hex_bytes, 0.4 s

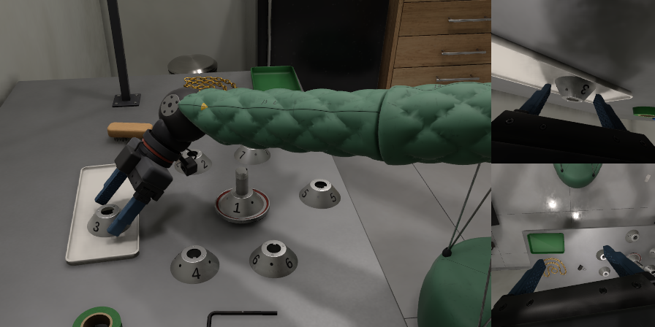R 154 242 1078, 0 100 0, 27 0 -96, 110. L -231 531 678, -63 71 -31, 44 0 -90, 81. Camera 556, -1 54 84, 100 1 0

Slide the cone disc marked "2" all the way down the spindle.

80180180080080080000068876C55088288190E43E
